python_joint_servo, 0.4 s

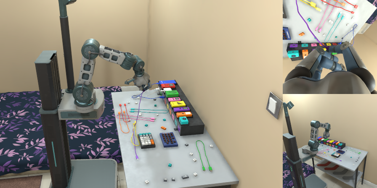R joints 84 -83 6 113 -38 42 -37, 447 -11 272, 21 45 -87, 35 80 50, 0, tips 0 21 128, 9 0 153, 0 -19 96, -9 0 153. Torso joints 588. Base. Camera 322 -1707 1115, 6 89 -46, 100 -6 2
arm.servo_j([1.473, -1.443, 0.096, 1.973, -0.662, 0.735, -0.650])
arm.gripper.move(0.000)
arm.move_thumb(0.000, 0.021, 0.128)
arm.move_index(0.009, 0.000, 0.153)
arm.move_middle(0.000, -0.019, 0.096)
arm.move_ring(-0.009, 0.000, 0.153)
torso.move(0.588)
base.move(0.000, 0.000, 0.000)

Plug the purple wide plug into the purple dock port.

arm.servo_j([1.572, -1.321, 0.117, 1.970, -0.930, 0.659, -0.673])
arm.move_thumb(0.000, 0.027, 0.122)
arm.move_index(-0.008, 0.000, 0.141)
arm.move_middle(0.000, -0.023, 0.098)
arm.move_ring(0.008, 0.000, 0.141)
